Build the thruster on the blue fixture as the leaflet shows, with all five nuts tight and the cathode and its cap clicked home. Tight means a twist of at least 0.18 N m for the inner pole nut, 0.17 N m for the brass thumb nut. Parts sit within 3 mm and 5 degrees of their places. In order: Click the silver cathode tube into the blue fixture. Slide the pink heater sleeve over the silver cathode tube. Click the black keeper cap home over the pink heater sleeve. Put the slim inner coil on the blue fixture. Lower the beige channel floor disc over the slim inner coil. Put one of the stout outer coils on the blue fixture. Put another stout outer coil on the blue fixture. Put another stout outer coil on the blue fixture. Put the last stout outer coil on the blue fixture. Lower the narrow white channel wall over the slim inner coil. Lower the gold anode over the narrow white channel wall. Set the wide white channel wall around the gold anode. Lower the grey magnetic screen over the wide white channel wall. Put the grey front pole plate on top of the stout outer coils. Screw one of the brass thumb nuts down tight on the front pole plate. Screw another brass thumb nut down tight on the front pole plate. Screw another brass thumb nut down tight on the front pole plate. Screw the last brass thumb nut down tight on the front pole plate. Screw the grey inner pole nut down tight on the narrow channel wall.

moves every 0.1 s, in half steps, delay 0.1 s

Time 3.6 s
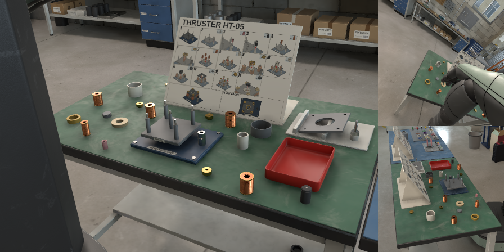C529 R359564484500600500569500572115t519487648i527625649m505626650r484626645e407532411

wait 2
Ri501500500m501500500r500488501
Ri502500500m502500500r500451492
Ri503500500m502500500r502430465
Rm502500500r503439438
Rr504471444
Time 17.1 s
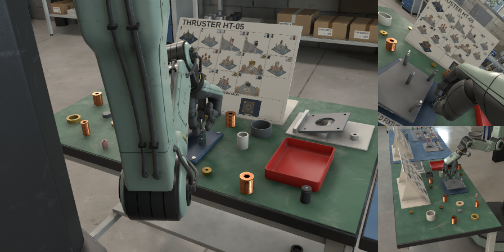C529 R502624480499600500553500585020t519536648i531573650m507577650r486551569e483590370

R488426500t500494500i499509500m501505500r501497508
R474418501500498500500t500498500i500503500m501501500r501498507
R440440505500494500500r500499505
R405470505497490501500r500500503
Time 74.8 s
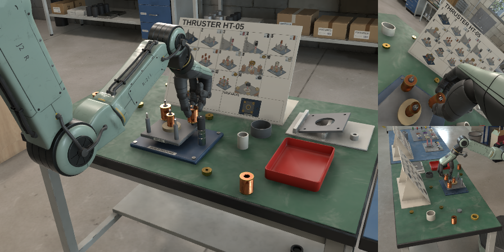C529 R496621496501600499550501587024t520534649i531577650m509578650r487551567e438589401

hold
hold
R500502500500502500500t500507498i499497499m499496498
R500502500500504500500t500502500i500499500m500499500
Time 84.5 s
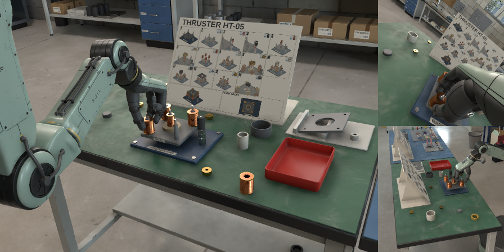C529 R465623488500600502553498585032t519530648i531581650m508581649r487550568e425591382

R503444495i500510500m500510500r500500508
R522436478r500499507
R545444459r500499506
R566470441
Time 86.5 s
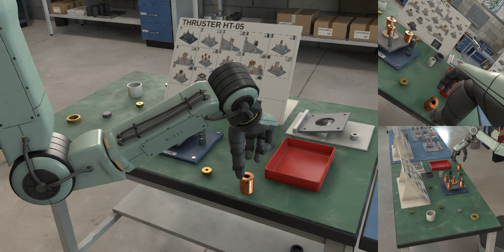C529 R526624430499600500550500586053t519520648i531592650m508592650r487548579e435591386

hold
hold
R500514500t500503500i500499500m500498500
R500526500501498498500t500506500i500495500m500495500
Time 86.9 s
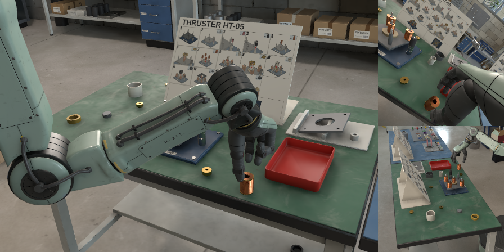C529 R526625430500600500550500586053t519520648i531592650m508592650r487548579e434591386

R499530502t500509500i500492500m500492500
R499526502t500511500i500489500m500490500
R500522500t500510500i500489500m500489500
R500516500t500509500i500489500m500489500
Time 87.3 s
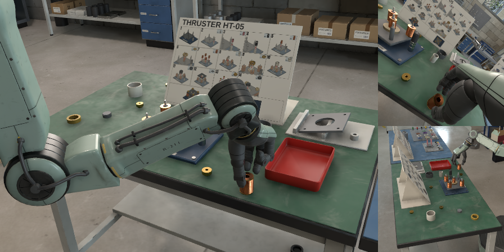C529 R526631430500600500550500587033t519530648i531583650m508583650r487548579e433591385

R500508500t500499500i500501500m501500500
R498504499t501502499i499501499m500501499r500500499
Rt501506498i499500499m500500499r500500496
hold
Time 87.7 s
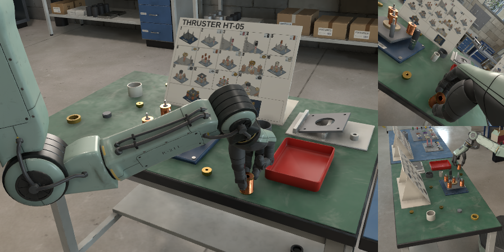C529 R526633430500600500550500587027t519533648i530580649m508580649r487548579e432591385

Rt500504499i500497500m500497499r500500496
Rr500500497
Rt500504499m500497499r500500497
R499496502t500505499i500497499r500500497
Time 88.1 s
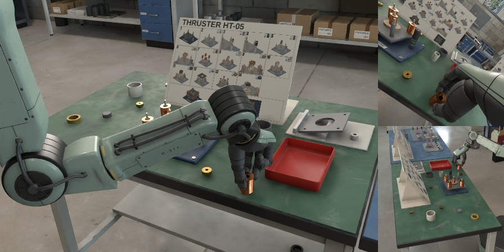C529 R526633430500600500550499587026t520534648i531579650m508579649r487548574e432591385

R494478506r500501497
R486458517r500501497
R464446539t501506499i499497500m500497500r500501497
R444442562t501507498m500496499
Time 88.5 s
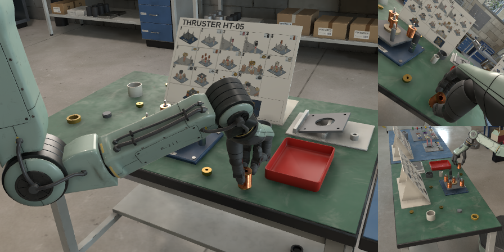C529 R524627433500600500550499587025t519534648i531578649m508579649r487549570e431591385

R432444574t501508498i499496499r500501498
R426448580r500502499
R425452582i500495499m500495499
R427452583
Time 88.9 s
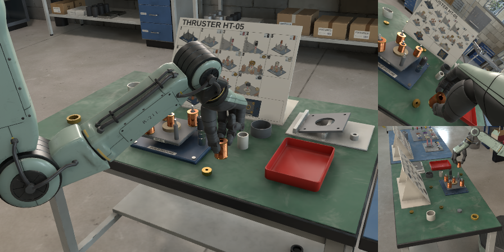C529 R508615450501600500550500587025t520535648i530578650m508578649r487551568e427591385

R426452584
R427454583
R431464576
R440476565
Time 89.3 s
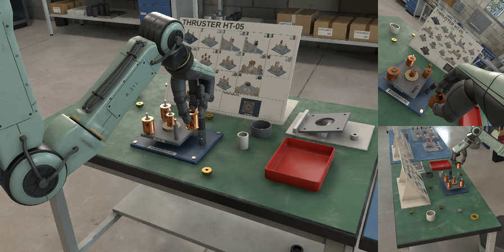C529 R491604470501600500550500587024t520534648i531578650m509578650r487552568e429591387

R461500544
R480518523
R493518508
R499506502
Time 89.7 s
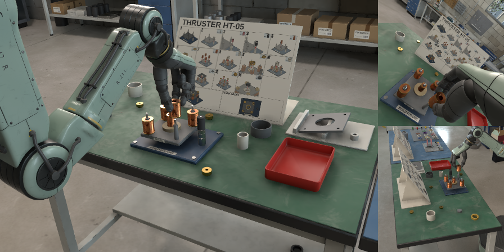C529 R485606476501600500550500587024t520534648i531578650m509578650r487552568e429591388

hold
R500498500
hold
R501502498503500499500
R500506496505500499500
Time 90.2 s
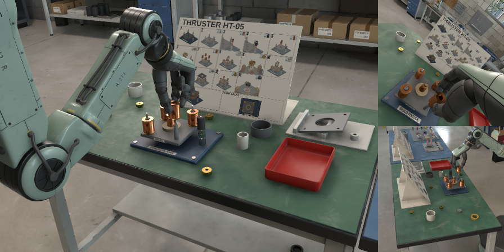C529 R485606477500600500550499587024t520534648i531578650m509578650r487552568e428591387

R499510497
R498518499
R500526500
R500532500
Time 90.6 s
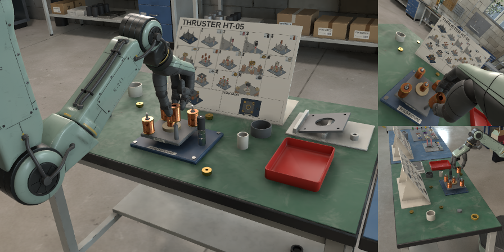C529 R485610476501600502550497587024t520534648i531578650m509578650r487552568e426591385

R500536500
R500536500
R501534498
R500532500
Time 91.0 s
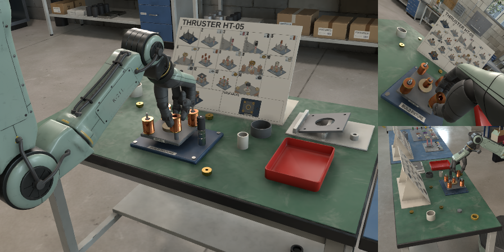C529 R485618476501600502550498587024t520534648i531578650m509578650r487552568e424591382

R498526499
R498516499501500498500
R500508500
hold
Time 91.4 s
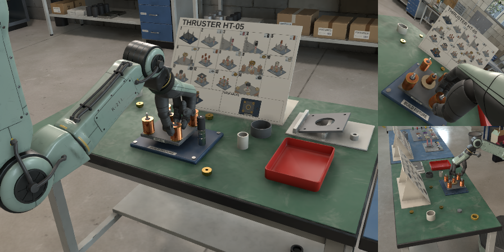C529 R485623476502600503550497587024t520534648i531578650m509578650r487552568e423591381

hold
R500502500500502500500t500504499i500498499m500498499
Rt500501500i500501500m500500501
R500500500500504500500t500499500m500501500
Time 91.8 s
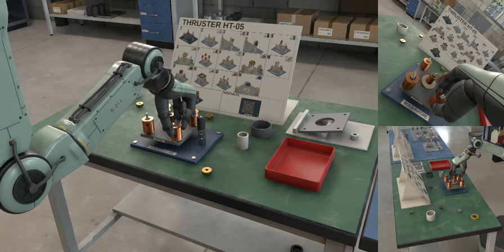C529 R485623476502600503550497586025t520534648i531578650m509578650r487552568e423591380

Ri500501500m500501500
R500502500500504500500t500499500i500501500m500501499
Rt500499500i500502500m500501500
R500498500500502500500t500495500i500505500m500505500r500500501
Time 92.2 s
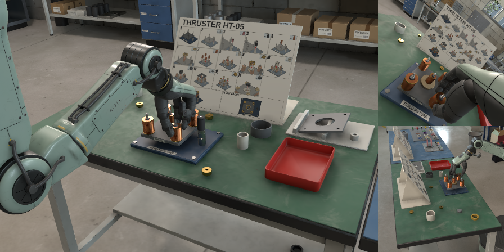C529 R485623476502600503553497585028t519532648i531580650m509580650r487552568e423591380

R500492500500504500500t500491500i500509500m500509500r500498505
R500468500t500489501i500510500m500511500r500499506
R506444501r500499506
R536440502499498502500r500499506
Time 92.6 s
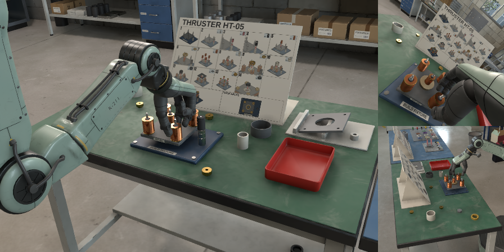C529 R485618476502600503554496584047t519523649i531589650m509590650r487550573e424591382

R570454503t500499500r500498505
R599484504497498501500r500499504
R615510504497496501500
R620524504497496501500r500500501
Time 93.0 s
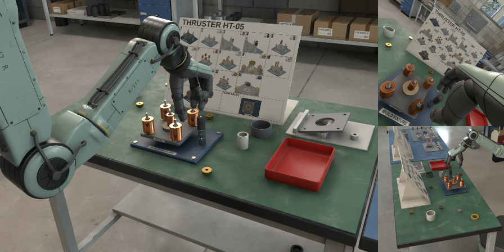C529 R505612477500600502552498585051t519521649i531591650m509592650r487549579e436590394

R617528505497496501500
R604534504
R586538503499498497500
R552542502
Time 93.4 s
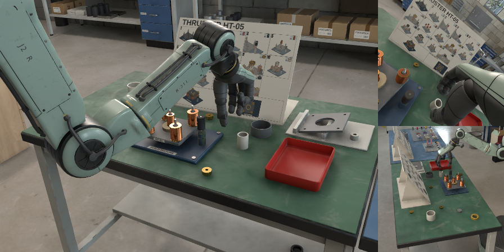C529 R526618477499600500550501586051t519521649i531591650m509592650r487549579e450587401

R521540500
R503526499
R498510499
hold
